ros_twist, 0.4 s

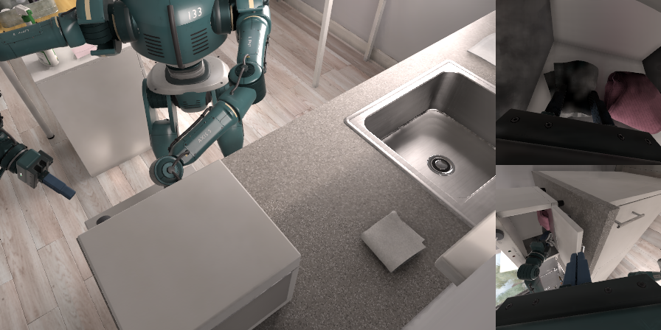R 524 -283 113, 44 71 -54, -29 -46 -84, 1. L 715 40 85, 68 34 -65, 44 -90 -1, 43. Base. Camera 1064 92 848, -61 7 -79, 13 99 -2

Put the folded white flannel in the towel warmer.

right_twist: {linear: {x: 0.000, y: 0.000, z: 0.000}, angular: {x: 0.00, y: 0.00, z: 0.00}}
right_gripper: {position: 0.005}
left_twist: {linear: {x: 0.000, y: -0.001, z: -0.001}, angular: {x: 0.00, y: -0.01, z: 0.00}}
left_gripper: {position: 0.088}
cmd_vel: {linear: {x: 0.000, y: 0.000}, angular: {z: 0.000}}
